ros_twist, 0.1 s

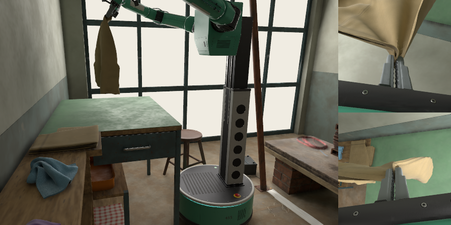R 754 -267 1407, 49 43 -76, 32 -90 -30, 4. L 711 83 1410, 57 -33 -75, 12 94 -32, 4. Base. Camera 633 1587 1225, -17 -95 -25, -98 17 1

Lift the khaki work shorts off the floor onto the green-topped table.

right_twist: {linear: {x: 0.000, y: 0.000, z: 0.000}, angular: {x: 0.00, y: 0.00, z: 0.00}}
right_gripper: {position: 0.000}
left_twist: {linear: {x: 0.000, y: 0.000, z: 0.000}, angular: {x: 0.00, y: 0.00, z: 0.00}}
left_gripper: {position: 0.000}
cmd_vel: {linear: {x: 0.000, y: 0.000}, angular: {z: 0.00}}
